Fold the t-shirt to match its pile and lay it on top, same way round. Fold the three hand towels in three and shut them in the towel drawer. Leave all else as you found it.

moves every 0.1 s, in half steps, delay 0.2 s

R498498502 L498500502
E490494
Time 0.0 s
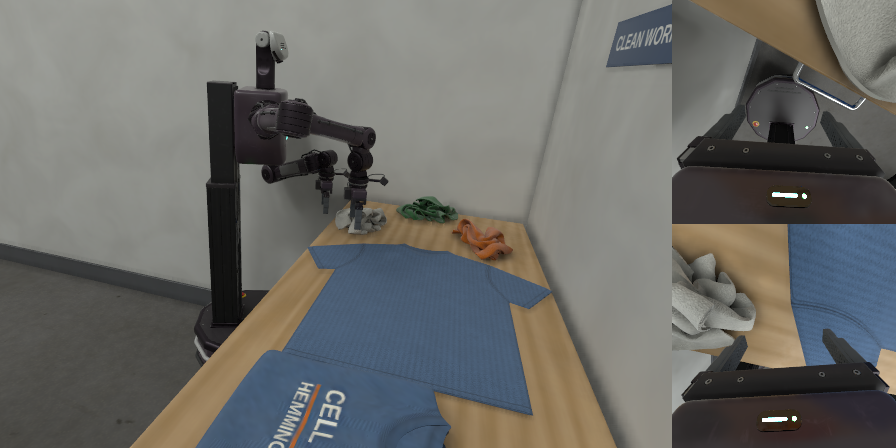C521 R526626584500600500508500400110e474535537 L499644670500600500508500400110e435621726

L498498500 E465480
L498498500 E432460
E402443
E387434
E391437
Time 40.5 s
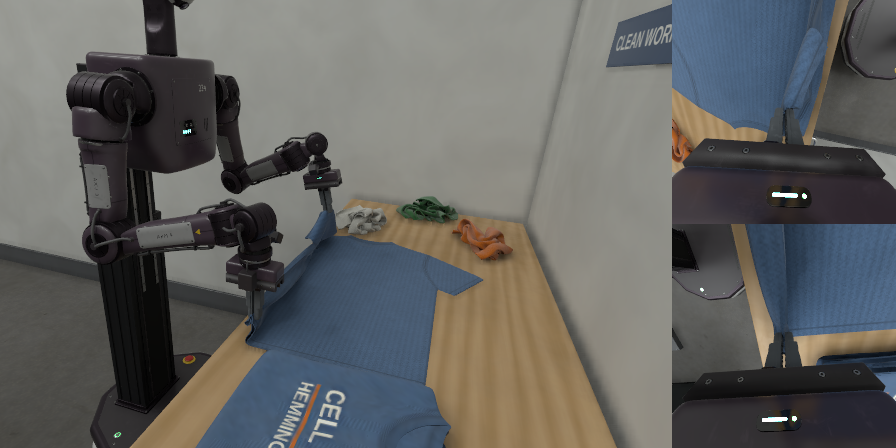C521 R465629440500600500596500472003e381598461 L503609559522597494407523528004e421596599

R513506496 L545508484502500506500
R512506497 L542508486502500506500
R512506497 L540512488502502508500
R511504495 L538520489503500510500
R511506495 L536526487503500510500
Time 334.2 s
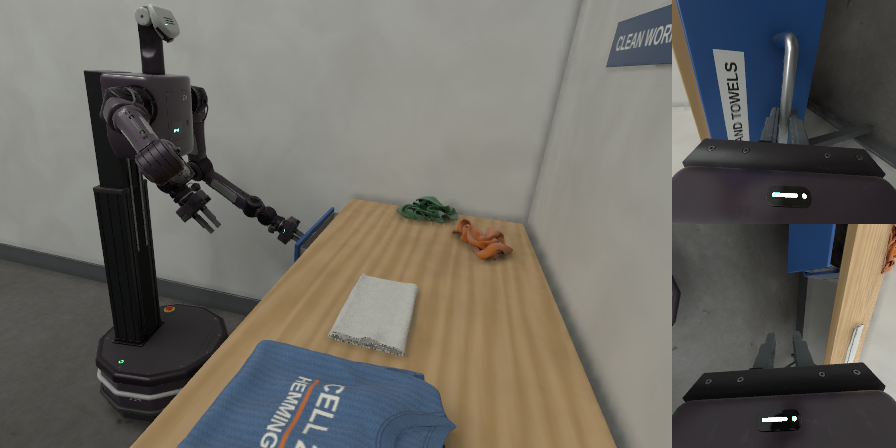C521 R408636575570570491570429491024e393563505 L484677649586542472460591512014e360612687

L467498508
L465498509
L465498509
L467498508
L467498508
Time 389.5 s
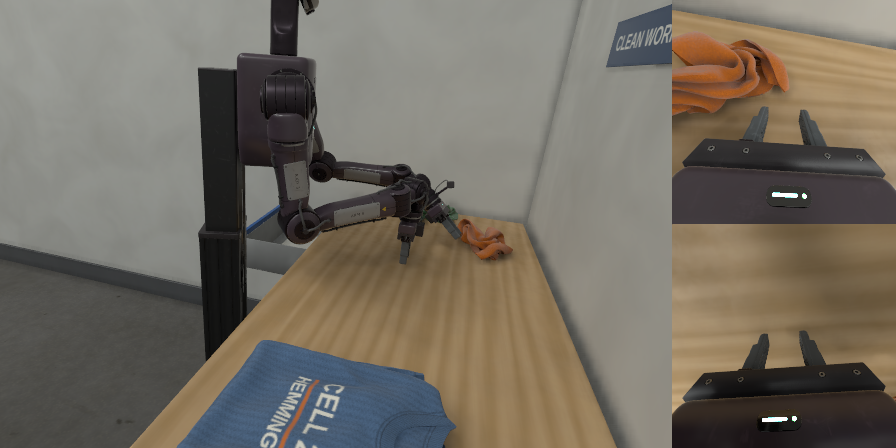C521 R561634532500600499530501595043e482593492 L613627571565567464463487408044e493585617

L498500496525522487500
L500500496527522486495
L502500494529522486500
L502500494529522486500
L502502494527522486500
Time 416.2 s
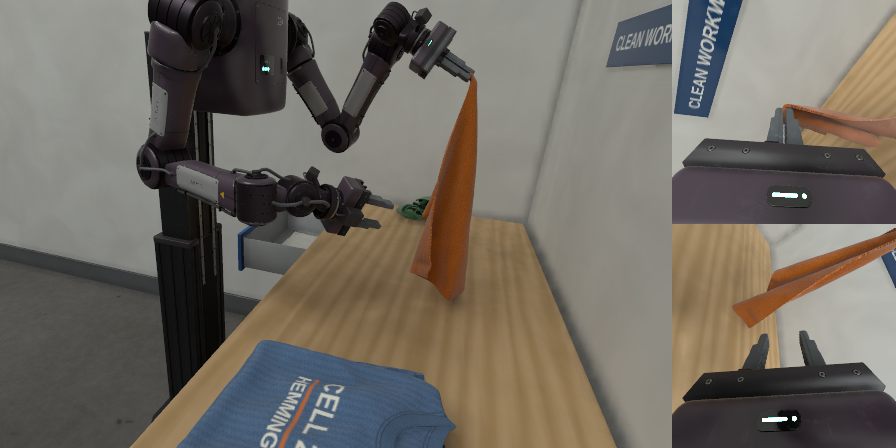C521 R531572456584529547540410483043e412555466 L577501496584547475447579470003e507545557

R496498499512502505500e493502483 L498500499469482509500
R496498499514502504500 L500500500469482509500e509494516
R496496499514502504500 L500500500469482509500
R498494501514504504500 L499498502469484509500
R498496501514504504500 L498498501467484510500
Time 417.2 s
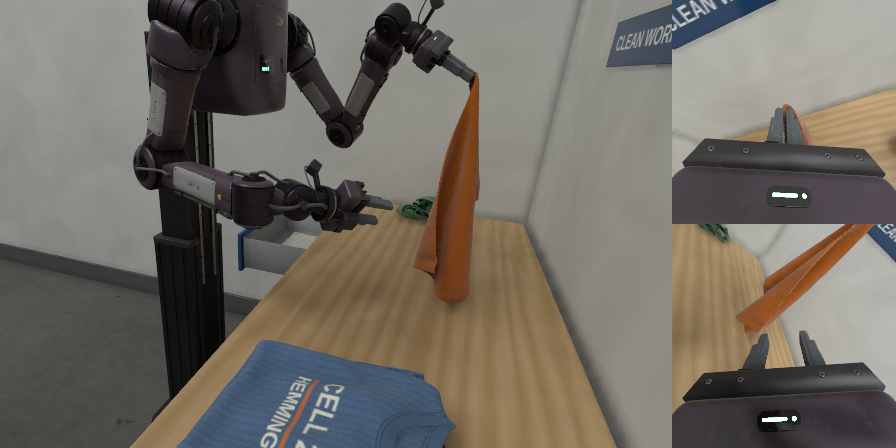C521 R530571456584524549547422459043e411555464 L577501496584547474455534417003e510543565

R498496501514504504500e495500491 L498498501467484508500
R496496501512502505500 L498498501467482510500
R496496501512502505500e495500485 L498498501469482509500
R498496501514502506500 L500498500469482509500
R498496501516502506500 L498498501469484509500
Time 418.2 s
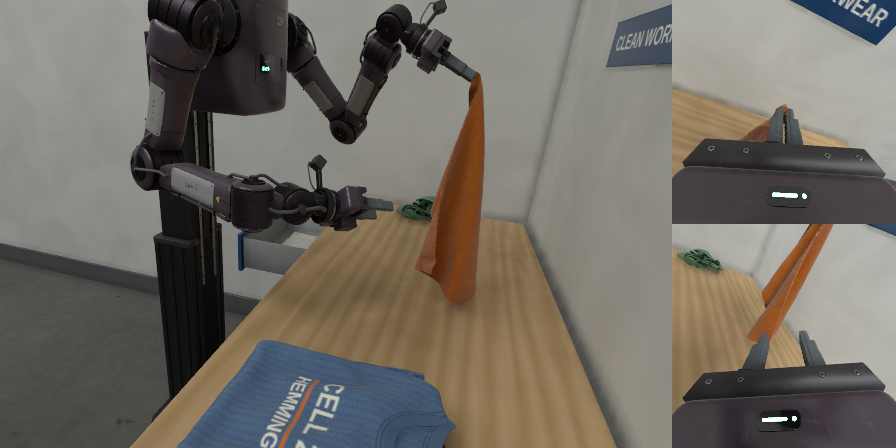C521 R530570456584519551551441437043e411555462 L578501495584547474486472405003e512540569

R498496501516502506500e498500492 L498498501469484509500
R498496501516502506500e493500483 L498498501467484510500
R496496501514502506500 L498498501467482510500
R496496501514502506500e497502490 L498498501469482509500
R498496501514502504500 L498498501469482509500
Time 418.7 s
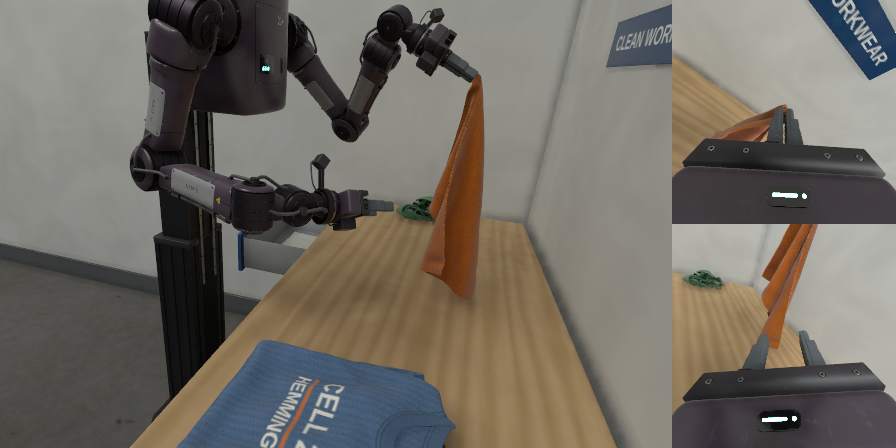C521 R530569456583516553554455429043e411555460 L579501495584547473505445417003e513539570

R498496501514502504500 L498498501469482509500
R498496501516502506500 L499498502469482509500
R499496502516500506500 L499498502469484509500
R499494502514500506500 L498498501469484509500
R498496501514502506500 L498498499467482510500
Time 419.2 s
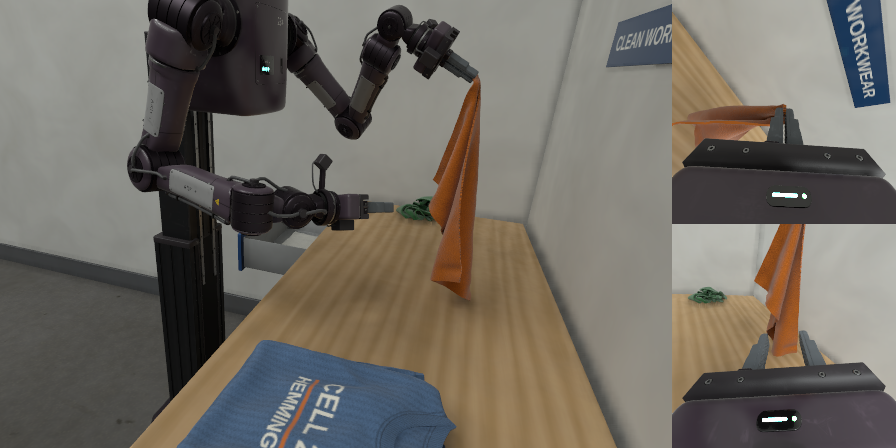C521 R530568456584513553554469422043e410555460 L579501495584547474524424439003e516537571

R498496501514502506500e501500498 L498498501467482510500
R498496501514502506500e497500490 L498500501469484509500
R496496501514502506500e494498487 L496498501473484508500
R496496501512502505500 L496498501477486507500
R498498501509500503500 L498498501481490506500
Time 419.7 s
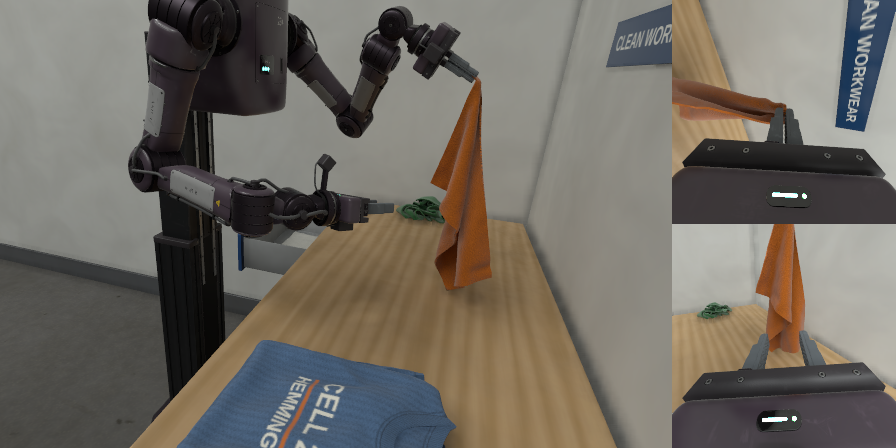C521 R530567456584511554555483418043e410555459 L579501495584547473539413469003e517536571

R498498501 L498498501487492504500
R498498501502500499500 L498498501494496502500
hold
L496498501
hold
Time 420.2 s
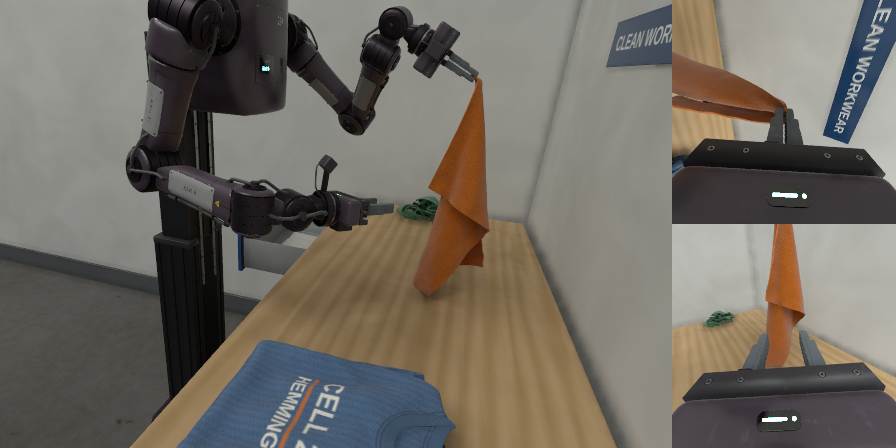C521 R530567456584509554555491417043e410555459 L579501495584547474545412486003e518534572

hold
hold
L496500501
R496498501
hold
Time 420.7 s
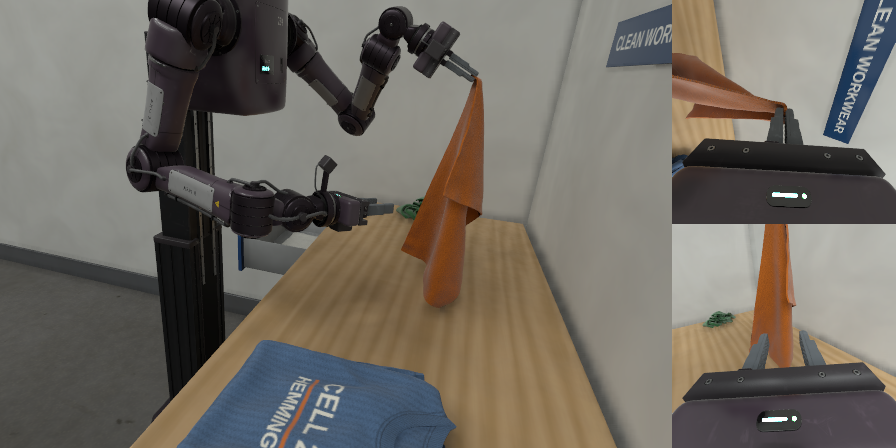C521 R530567456584509554555491417043e410555459 L579501495584547474545412486003e518534572

hold
hold
hold
hold
hold
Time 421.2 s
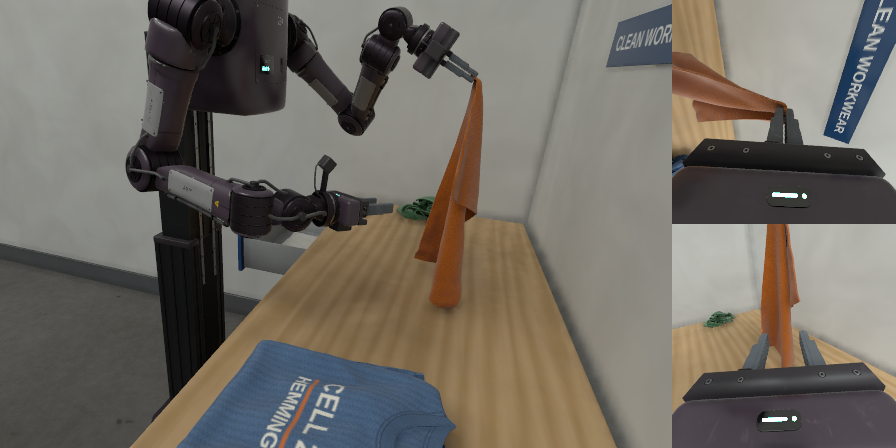C521 R529567456584509554555491417043e410555459 L579501495584547474545412486003e518534572

hold
hold
hold
hold
hold
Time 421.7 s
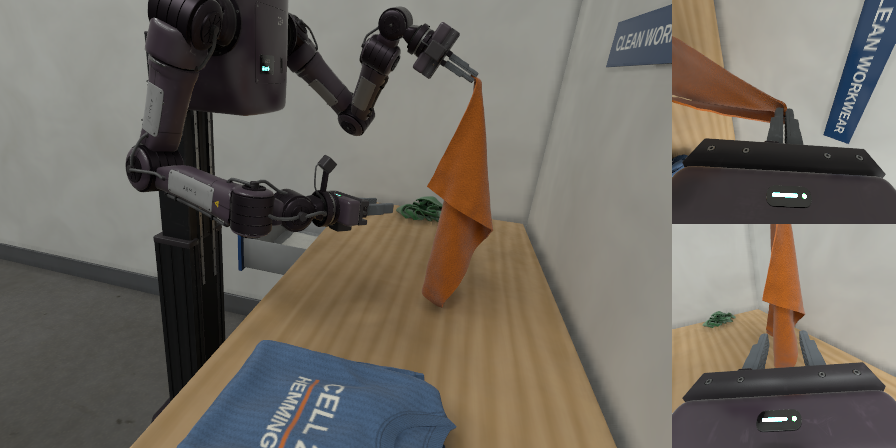C521 R529567456584509554555491417043e410555459 L579501495584547474545412486003e518534572

hold
hold
hold
hold
hold
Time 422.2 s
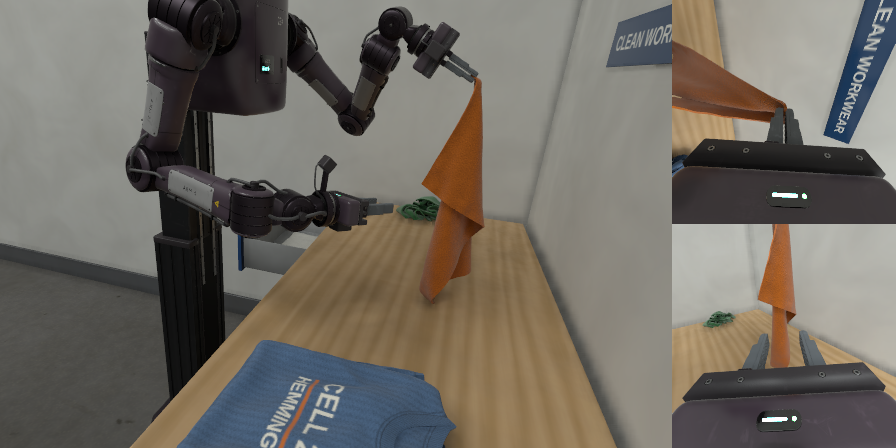C521 R529567456584509554555491417043e410555459 L579501495584547474545412486003e518534572

hold
hold
hold
hold
hold
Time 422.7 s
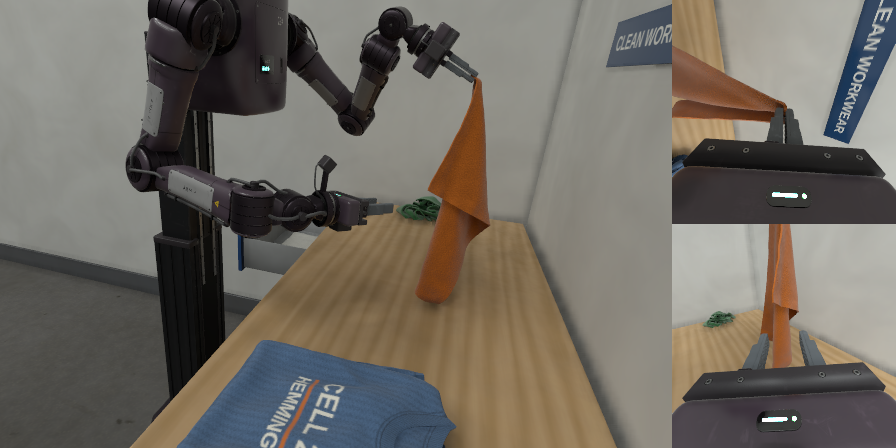C521 R529567456584509554555491417043e410555459 L579501495584547474545412486003e518534572

hold
hold
hold
hold
hold
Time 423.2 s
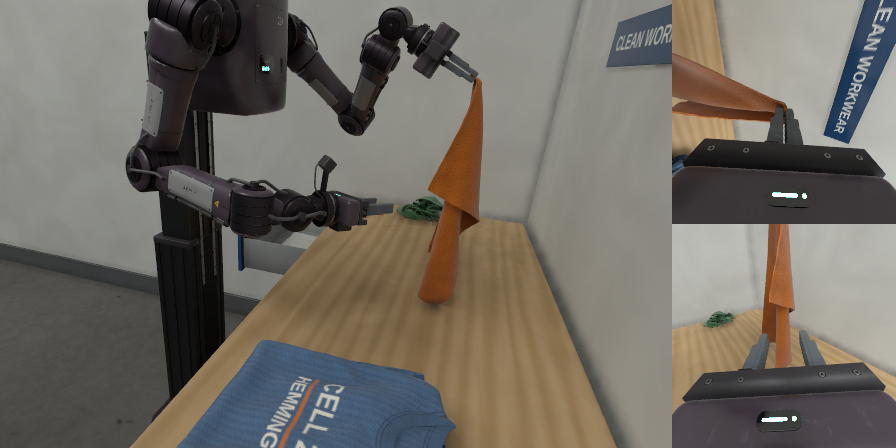C521 R529567456584509554555491417043e410555459 L579501495584547474545412486003e518534572

hold
hold
hold
hold
hold
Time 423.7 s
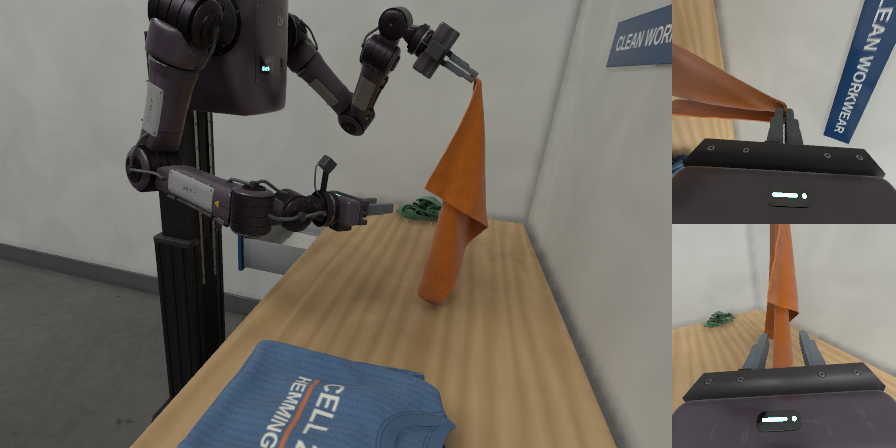C521 R529567456584509554555491417043e410555459 L579501495584547474545412486003e518534572

hold
hold
hold
hold
hold
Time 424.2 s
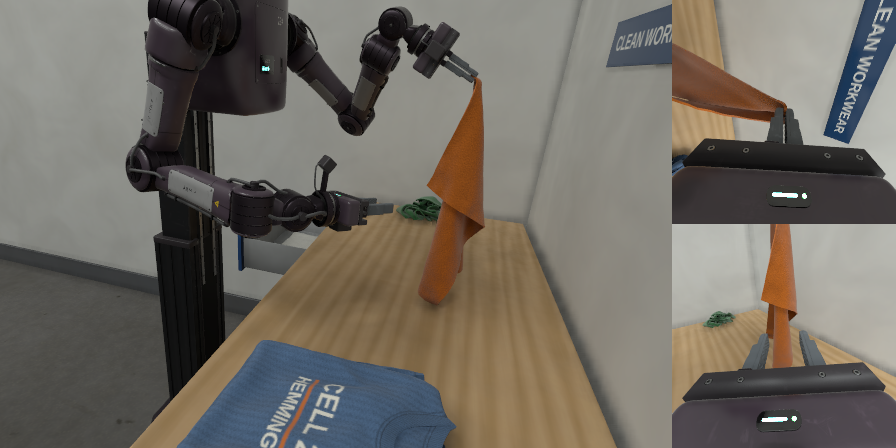C521 R529567456584509554555491417043e410555459 L579501495584547474545412486003e518534572

hold
hold
hold
hold
hold
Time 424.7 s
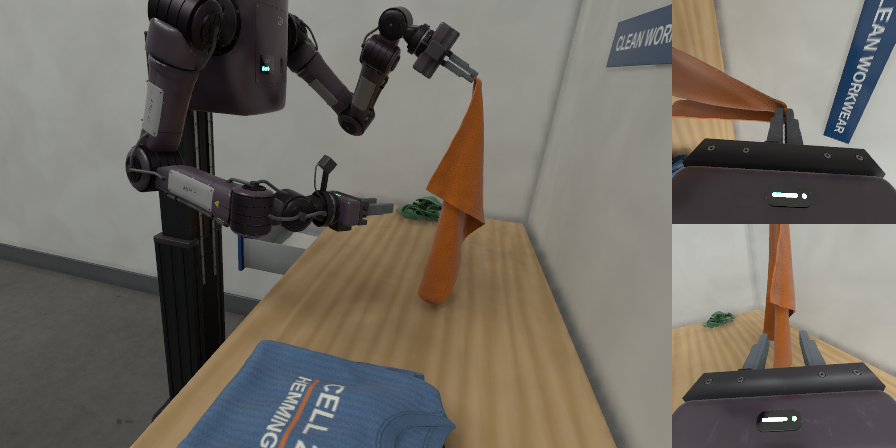C521 R529567456584509554555491417043e410555459 L579501495584547474545412486003e518534572

hold
hold
hold
hold
hold
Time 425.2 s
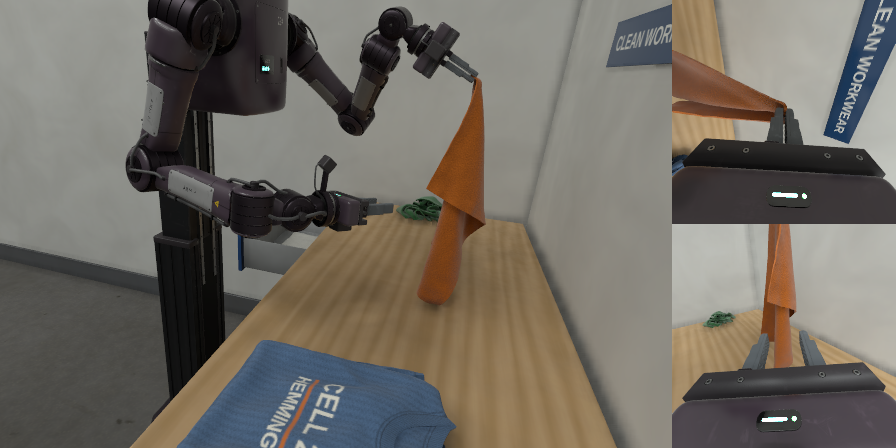C521 R529567456584509554555491417043e410555459 L579501495584547474545412486003e518534572

hold
hold
hold
hold
hold
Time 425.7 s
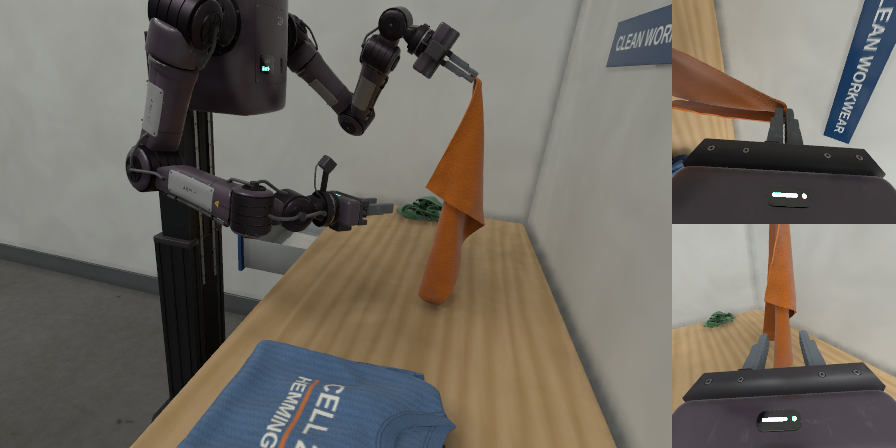C521 R529567456584509554555491417043e410555459 L579501495584547474545412486003e518534572

hold
hold
hold
hold
hold
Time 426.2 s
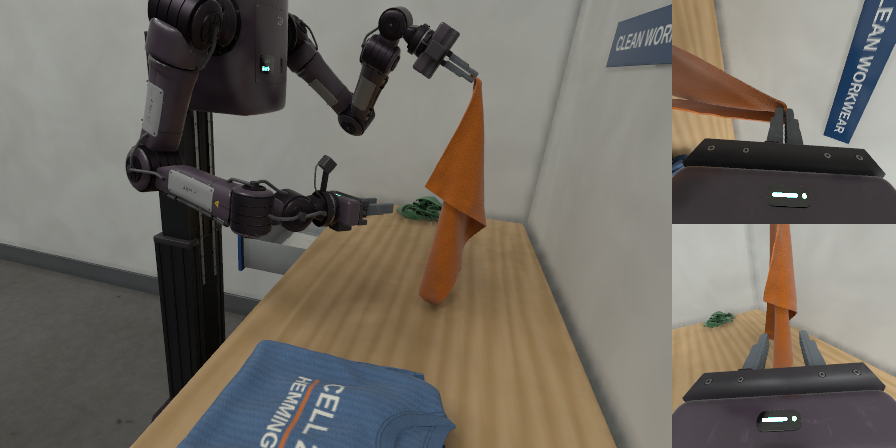C521 R529567456584509554555491417043e410555459 L579501495584547474545412486003e518534572

hold
hold
hold
hold
hold
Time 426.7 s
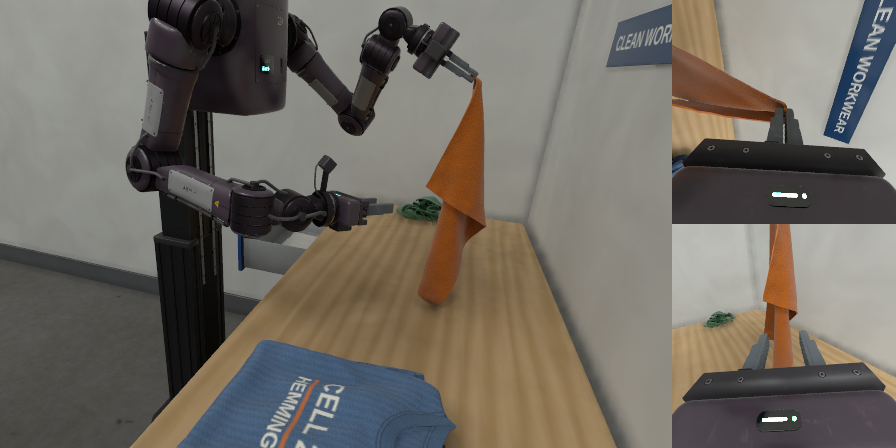C521 R529567456584509554555491417043e410555459 L579501495584547474545412486003e518534572

hold
hold
hold
Re494500487
Re476496461
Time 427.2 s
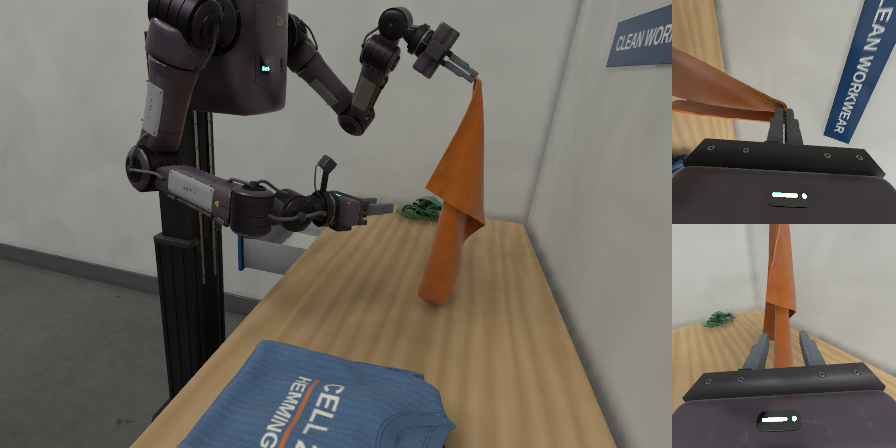C521 R529567456584509554555491417043e410555459 L579501495584547474545412486003e518534572

R498498501e465488438
Re464484429
Re467480426
Re473478425
Re480474425
